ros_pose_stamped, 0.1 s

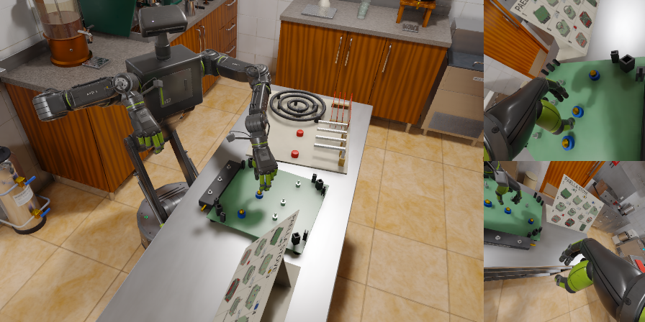R 440 -289 1166, 0 0 -100, 100 0 0, 28, tips 16 25 124, 24 69 125, 7 69 125, -10 41 66, -22 39 60. L 663 3 996, 0 1 -100, -95 32 1, 44, tips 15 -17 124, 24 -77 125, 6 -76 126, -10 -40 66, -21 -39 59. Base. Camera 1365 -688 1948, -58 49 -65, 63 78 3
right_pose: {position: {x: 0.4397, y: -0.2889, z: 1.1655}, orientation: {x: -0.709, y: -0.706, z: 0.000, w: 0.001}}
right_gripper: {position: 0.0281}
right_thumb: {thumb_x: 0.0158, thumb_y: 0.0254, thumb_z: 0.1238}
right_index: {index_x: 0.0236, index_y: 0.0685, index_z: 0.1250}
right_middle: {middle_x: 0.0065, middle_y: 0.0685, middle_z: 0.1251}
right_ring: {ring_x: -0.0100, ring_y: 0.0406, ring_z: 0.0662}
right_little: {little_x: -0.0215, little_y: 0.0389, little_z: 0.0596}
left_pose: {position: {x: 0.6631, y: 0.0033, z: 0.9960}, orientation: {x: -0.582, y: 0.813, z: 0.006, w: 0.003}}
left_gripper: {position: 0.0445}
left_thumb: {thumb_x: 0.0150, thumb_y: -0.0170, thumb_z: 0.1240}
left_index: {index_x: 0.0238, index_y: -0.0765, index_z: 0.1253}
left_middle: {middle_x: 0.0064, middle_y: -0.0764, middle_z: 0.1256}
left_ring: {ring_x: -0.0097, ring_y: -0.0403, ring_z: 0.0662}
left_little: {little_x: -0.0214, little_y: -0.0393, little_z: 0.0593}
base: {forward: 0.0000, left: 0.0000, turn_left: 0.000}

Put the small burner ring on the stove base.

right_pose: {position: {x: 0.4399, y: -0.2889, z: 1.1654}, orientation: {x: -0.709, y: -0.705, z: 0.000, w: 0.001}}
right_gripper: {position: 0.0279}
right_thumb: {thumb_x: 0.0160, thumb_y: 0.0249, thumb_z: 0.1237}
right_index: {index_x: 0.0237, index_y: 0.0690, index_z: 0.1250}
right_middle: {middle_x: 0.0063, middle_y: 0.0692, middle_z: 0.1251}
right_ring: {ring_x: -0.0100, ring_y: 0.0407, ring_z: 0.0660}
right_little: {little_x: -0.0213, little_y: 0.0389, little_z: 0.0597}
left_pose: {position: {x: 0.6633, y: 0.0031, z: 1.0008}, orientation: {x: -0.582, y: 0.813, z: 0.006, w: 0.003}}
left_thumb: {thumb_x: 0.0148, thumb_y: -0.0170, thumb_z: 0.1240}
left_index: {index_x: 0.0235, index_y: -0.0773, index_z: 0.1252}
left_ring: {ring_x: -0.0097, ring_y: -0.0403, ring_z: 0.0657}
left_little: {little_x: -0.0208, little_y: -0.0394, little_z: 0.0588}
base: {forward: -0.0001, left: 0.0001, turn_left: 0.000}
